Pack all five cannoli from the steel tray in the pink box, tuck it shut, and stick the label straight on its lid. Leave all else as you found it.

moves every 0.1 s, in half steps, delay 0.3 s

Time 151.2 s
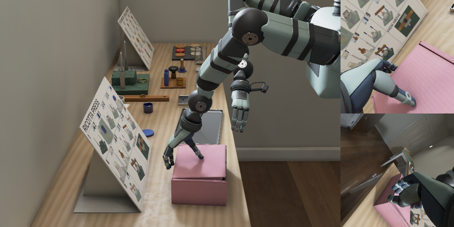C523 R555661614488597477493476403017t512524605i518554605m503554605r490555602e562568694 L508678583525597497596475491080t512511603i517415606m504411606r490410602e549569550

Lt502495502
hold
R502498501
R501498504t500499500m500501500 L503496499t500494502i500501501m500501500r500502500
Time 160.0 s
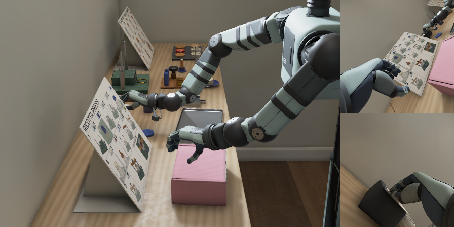C523 R451677688429568517434427517000t513538603i518544606m503545605r489539602e546616700 L506650540462588528571547447040t513487605i517435606m504434605r490434602e579569484

R490498509492500463500
R490498509492502463500
R488498510490502462500
R488498510490502462500
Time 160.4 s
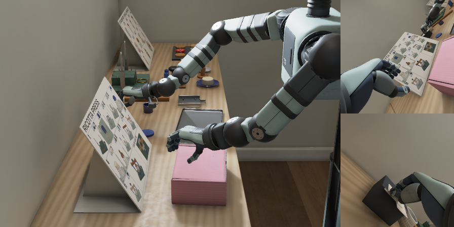C523 R450676688450586512417448520000t513537603i518543606m503545605r489539602e547608706 L506650540462588528571547447040t513487605i517435606m504434605r490434602e579569485

R490498511492502469500
R490496509494500476500
R492490510497500486500
R495486509499502496500
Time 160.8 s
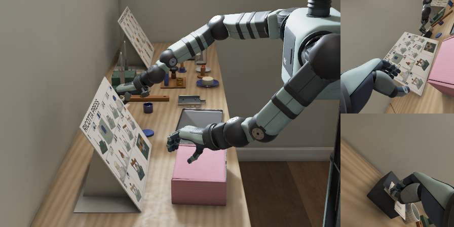C523 R448675689474596506406473523000t513537603i518543606m503544604r489539602e544603703 L506650540462588528571547447040t513487605i517435606m504434605r490434602e579569485

R495482509500502500500
R495478507500502500500
hold
hold
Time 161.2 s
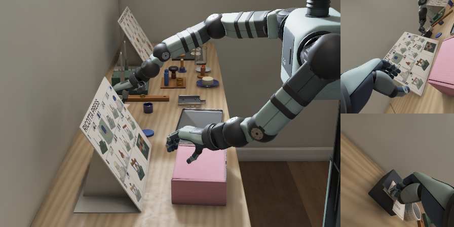C523 R448674689482598505405481523000t513536603i518542605m503544605r489539602e542602701 L506650540463588528571547447040t513487605i517435606m504434605r490434602e579569485

R497486503
hold
R502496501501500503500t504525486i498481490
R504486501503498516500t504522489i498483491m501492495
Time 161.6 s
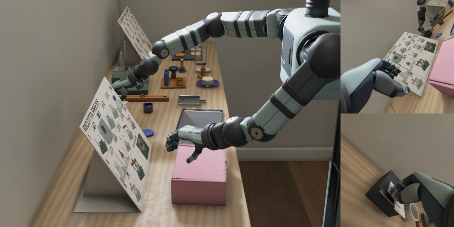C523 R447672690481598505405481524000t513536603i518542605m503544605r490539602e542600701 L506650540462588528571547447040t513487605i517435606m504434605r490434602e579569485

R508474501507498528500t503519491i498484492m501493496e530510536
R513468500509500535500t503517493i499485493m500494497e531510537
R511466500508500537500t502516493i498486493
R510468497508500537500t502515494i499487494m500495497
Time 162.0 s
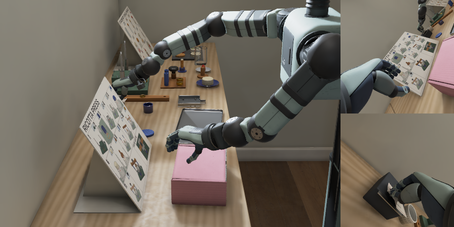C523 R447669690471595507407470522000t513536603i518543605m504544605r489539602e545601705 L506650540463588528571547447040t513487605i517435606m504434605r490434602e579569485

R513466494509500533500t502514494
R523446478507500522500
R533426461505502510500i500488495m500496498
R545428440505502504500t503513495
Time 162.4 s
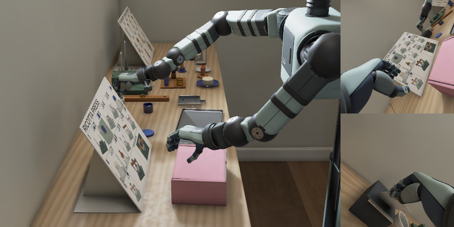C523 R449661689447584513419445520000t512535604i516543605m504544604r489539602e550601710 L506650540462588528571547447040t513487605i517435606m504434605r490434602e579569485

R555444424505500504500e501488503
R556464414503498503500
R554480409499494502500
R552490404497492503500
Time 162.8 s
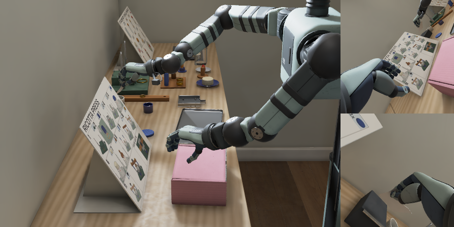C523 R458647677442580517422440518000t512535604i514543605m503544604r489539602e553596713 L506650540462588528571547447040t513487605i517435606m504434605r490434602e579569484

R550498403495490502500
R550504401495490502500
R550508403495490502500
R546512402494490504500
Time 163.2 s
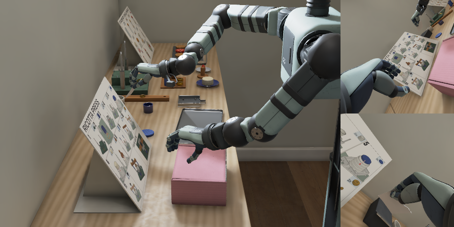C523 R469644656440579512422439515000t512535604i514543605m503544604r489539602e548595709 L506650540463588528571547447040t513487605i517435606m504434605r490434602e579569484

R545514399494490504500
R540516400496492505500
R538518399498494506500
R535520398500496506500
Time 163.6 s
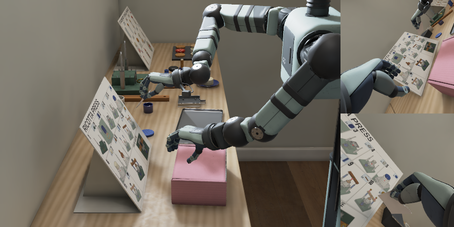C523 R479646633437578504423437511000t512535604i514543605m503544604r489539602e538592695 L506650540462588528571547447040t513487605i517435606m504434605r490434602e579569484

R532522399501498509500
R528524398505502510500t502513495i502487494m500497499
R525528396507504511500
R521538401506504513500
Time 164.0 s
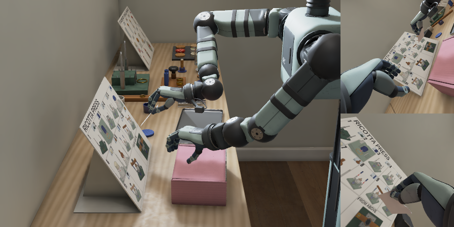C523 R486651611433574502426433509000t512535604i514543605m503544604r489539602e530597674 L506650540463588528571547447040t513487605i517435606m504434605r490434602e579569484

R518542413504504512500i498491496
R515526448i497492497
R507508488501500503500
R501500504i499490496
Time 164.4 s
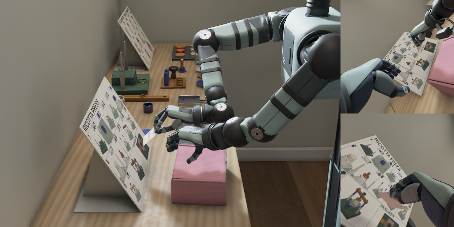C523 R490659589427568508433427508000t512535604i519541605m503545605r489539602e530608649 L506650540462588528571547447040t513487605i517435606m504434605r490434602e579569485

Rt503513495i499489495
B499500500
B492503500
B478509500
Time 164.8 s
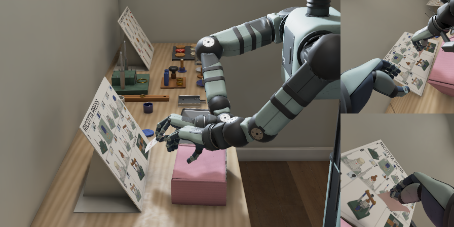C523 R490660587426567509433426508000t512535604i517542605m503545605r489539602e531609646 L506650540462588528571547447040t513487605i517435606m504434605r490434602e579569485

B464514500
Ri502488495 B455518500
B452519500
Ri499489496 B455518500
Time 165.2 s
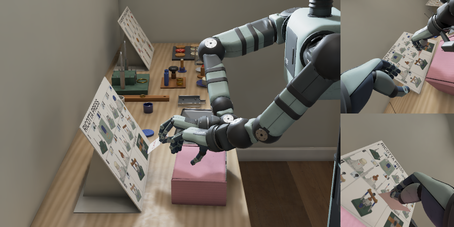C523 R497661584427567508433426508000t511535604i515543605m503545605r489539602e540609642 L513650537463589528571546447040t513487605i517435606m504434605r490434602e588569481

Ri496493497m501495497 B464514500
B478509500
Ri499491496
hold
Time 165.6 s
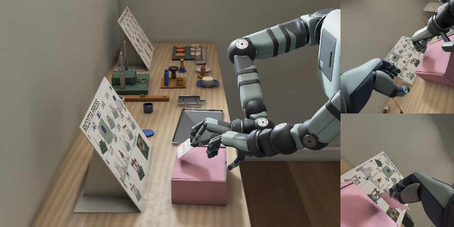C523 R519659574426567509434425507000t512535604i518542605m503545605r489539602e559609634 L535649527462588529571548448040t513487605i517435606m504434605r490434602e606569473

Rt504515494i499493497
hold
hold
hold
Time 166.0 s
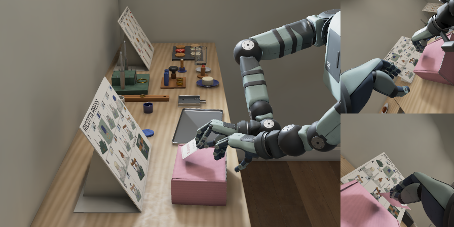C523 R518661575427567508433426508000t512534604i518541605m504545605r489539602e560609634 L534650528463588528571547447040t513487605i517435606m504434605r490434602e608569472

hold
hold
hold
hold
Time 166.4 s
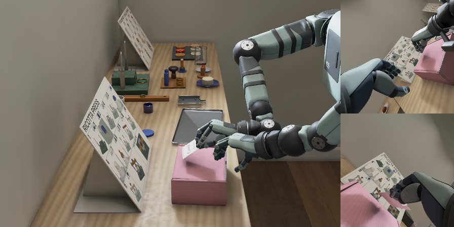C523 R520660574426567508434426507000t512535604i519542605m504545605r489539602e560609633 L536650527462588528571547447040t513487605i517435606m504434605r490434602e608569472

R511518498499500497500
R522536493499498496500
R522538493498498493500
R518532498499500491500t505514495i498491496
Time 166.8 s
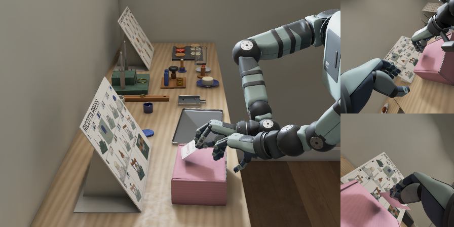C523 R520662574427568508433426508000t512535604i519542605m504545605r489539602e561610633 L535650527463588528571547447040t513487605i517435606m504434605r490434602e608569472

R515528501500500489500
R512524502500500489500
R508512501
hold
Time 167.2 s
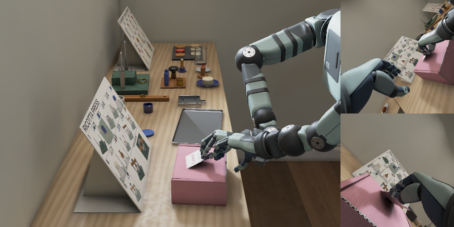C523 R524670573432573507428431508000t513535604i519542605m504545605r489539602e562615632 L535650527462588528571547447040t513487605i517435606m504434605r490434602e608569472

hold
hold
R502498501500514500500
R503498499500526500500
R504500499500518500500
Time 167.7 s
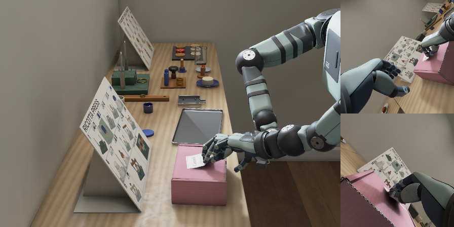C523 R525672573433574507426433508000t513535604i519542605m504545605r489539602e563617633 L535650527462588528571547447040t513487605i517435606m504434605r490434602e608569472

hold
hold
hold
hold
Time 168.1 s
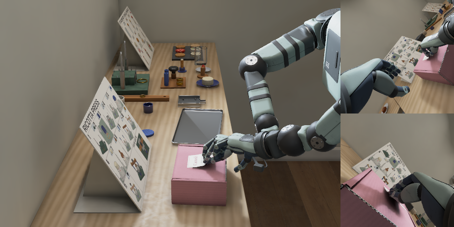C523 R525672572435574516428433517000t513535604i519542605m504545605r489539602e565621629 L535650527462588528571547447040t513487605i517435606m504434605r490434602e608569472

R501502503495500483500t505514494i497490495
R499504504492502469500
R498506506491502465500
R498508506493500468500
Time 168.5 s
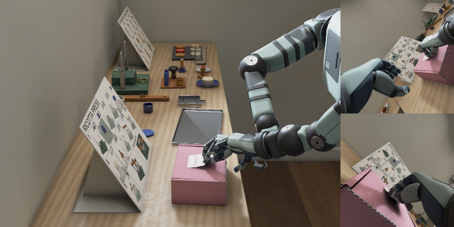C523 R525672572436575515427434517000t513535604i519542605m504545605r489539602e565622631 L535650527462588528571547447040t513487605i517435606m504434605r490434602e608569472

R499508504494498481500
R501506503i502488495m500497499
R501506503500500500500
R499504502501500498500t502510496i502490496m500498499
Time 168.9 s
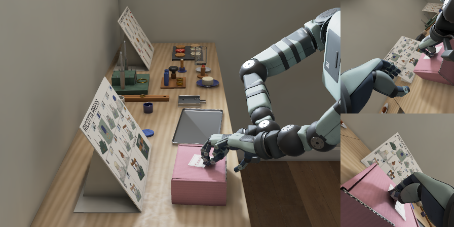C523 R525674573456589510413455521000t514536604i514543605m504543604r489539602e568629638 L535650527462588528571547447040t513487605i517435606m504434605r490434602e608569472

R497502503498500487500t501503499i500497499m500499500
R492500504494500475500t500499500i499500500m500500499
R490500505491500467500i498501500m500501500r500501500
R490504505491500465500i499501500r500502500
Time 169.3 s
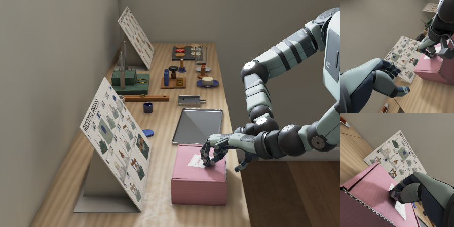C523 R525674573459591510412458521000t514535604i516543605m503543604r489539602e569631639 L536650527462588528571547447040t513487605i517435606m504434605r490434602e608569472

R490504505492500463500t501499500i499501499m500502500
R490506505492500463500t501496500i499503499m500503500r500504500
R490506505492500463500t500491500i500508499m500507500r500509500
R490506505490500462500t500485501i501513500m500509501r500512500
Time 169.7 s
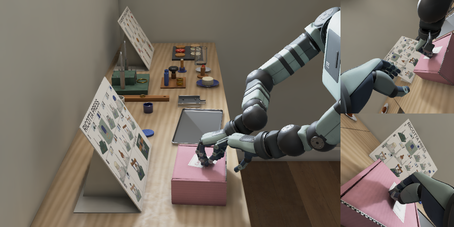C523 R523674573483598504404482523000t513535604i514546606m503545604r490540602e576641639 L535650527462588528571547447040t513487605i517435606m504434605r490434602e608569472

R490506505490500462500t499484501i503514500m500508501r500513500
R492508504493500466500t499485501i503513501m500506501r500508500
R497508501497500480500i503513502m500507502r500504500
R502508501499500491500t498493500i503513503m500508503r500503500
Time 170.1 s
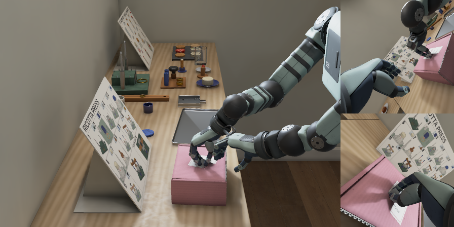C523 R520674574511599497403511523013t514526604i515551603m503552604r489551602e582645630 L535650527462588528571547447040t513487605i517435606m504434605r490434602e608569472

Rt498497500i504513503m500509503r500504501
Rt499505500i501507503m500506502r500502500
R500508500t500507500m500503502 L499502504501502498500t500498500i500502500m500502500r500502500
R500504500t502517496i499499501m500499500 L489510517500514494500t500497500m500501500r500503500
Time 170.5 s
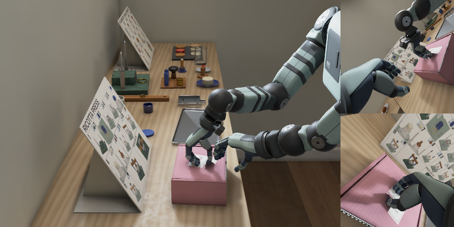C523 R520673574523597494406524523026t513515604i518554602m504552603r490556602e582644626 L536650527462588528571547447040t513487605i517435606m504434605r490434602e608569472

R502500501500500500500t503525492i499494499m500496499r500499500 L480518531498526487500t501490498i500506499m500503499r500505500
R504496501501500503500t502523492i499492498m500495499 L478522539498530482500t500498500i500503500m500503500r500502500
R508494501504502508500i500492498m500495499r500497500 L479522541500530483500t500497500i500504500m500505500r500504500
R510492502503504514500t500505499i500495499m500496500r500493500 L481520540499532485500r499504500
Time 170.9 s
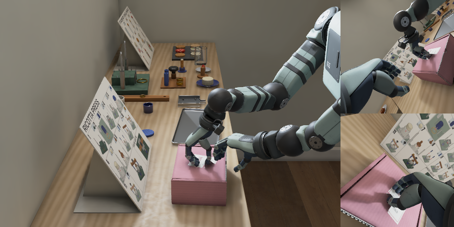C523 R519673574523597494406524523013t513527602i518552603m504553604r490558602e582644626 L534652530468589531568545442036t513484605i517437606m504435605r490436602e603570473

R510494502506506519500i500494499m500495500r500492500 L483520541499532485500t500497500i500504500m500505500r499505500
R510496502506506519500t500502500i500495499r500493500 L481522542500532483500t500496500i500504500m500505500r500504500
R509498503506504519500t500502500m500496499r500495500 L479524541500532483500t500495499i500503499m500501500r500505500
R509500503506504519500t499501500i500497499r500496500 L479524541499532485500t501484496i500509498m500504499
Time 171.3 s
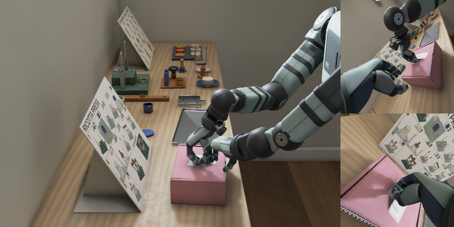C523 R520673574516599496405516525000t514540599i517548603m504548604r490552602e581644630 L529657538487593535558536427027t513480604i517441605m504440605r489441602e588571481

R510500502506506519500t499502500i500496499 L481522542499530485500t499499500i500502500m500502500
R510498502506506519500t500505499i499495499m500496499 L481522542497530484500t499500501i500502501m500504500r500504500
R512500502506506519500t500508497i499493498m500494498 L481524542497530484500t499502502i500501501m500504501r500505500
R509500503506506519500t501513494i499490496m500492497 L484526539498526487500i500504500m500504500
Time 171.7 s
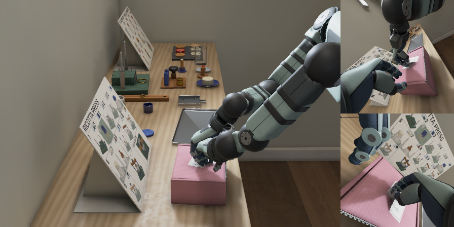C523 R521672574501600500404501529000t515539600i518548603m504547604r490546602e579643634 L525663547508593536542529414011t513470603i517449604m504445605r489446602e574576492

R509500503505504517500t501511494i500491496 L488528538500520489500i500502500m499500500
R508500503503502510500t501511495i500490496r500498500 L497532537500510494500t501490497i500506498m500503499
Rt500509496i500491497 L504532531501504498500t500499500i500501500m500501500
Rt500507497i500492497 L504526518t500497500i500501500
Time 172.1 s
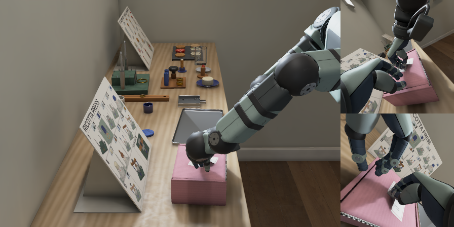C523 R523672574486599505407485533000t514540600i517547604m503547605r490545602e575639637 L521669555526591531526524407010t512472604i517450605m504449605r489451602e564587503

Rt500506498i500493498m501493497 L504516508t501492497i500504499m500502499
Rt500504499i499494498 L503506503t500501500i500499500m499500500
Rt499503499i499495498m501494497 Lt500504501m500501500
Rt499502499i500496498 Li500497501r500498501
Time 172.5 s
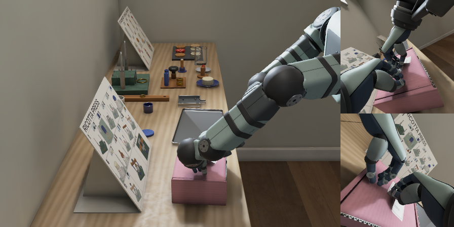C523 R523672574484598506407483533000t514539601i518547604m503547605r490543602e575638637 L521675560529591531523525406004t513468604i517453605m504450605r489452602e562592507

Rt500505498i500495498
Rt501515492i500490495m500491496
Rt502522487i499486493m500489494
hold
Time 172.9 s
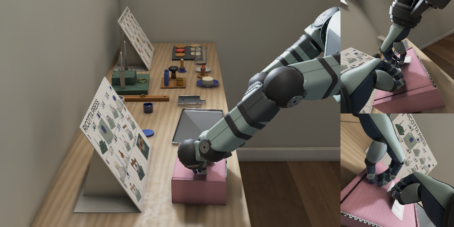C523 R523672574484598506407483533000t514538601i518547604m504546605r490543602e575638637 L521675560528591531523525406005t513469604i517451605m504451605r490452601e562592507

Ri499485493m502488494 Lr499497502
Rt503520488
hold
R501500503t502519489 Lr499496502
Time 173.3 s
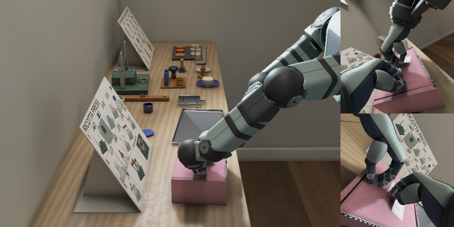C523 R523672574484599506407483533000t514540600i516546604m502546605r490543602e575639637 L521675560528591531523525406006t513470604i517451605m504451605r490452601e562592507

R499500502496502488500 L504506499
R497500503492502476500
R494500504489500471500
R494500504489500471500t502519489m497487493 Lr499496502
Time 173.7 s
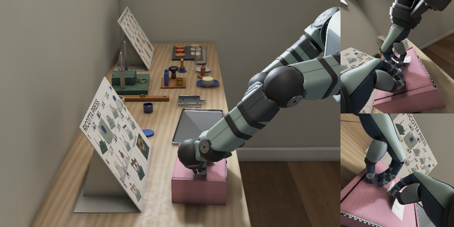C523 R523672574484599506407483533000t515541600i517546604m508546605r490543602e575639637 L521675560528591531523525406006t513470604i517451605m504451605r490452602e562592507

R497498503491500478500 Lr499495502
R499494502493500485500m496486493
R499492502495500490500
R499488502498500493500
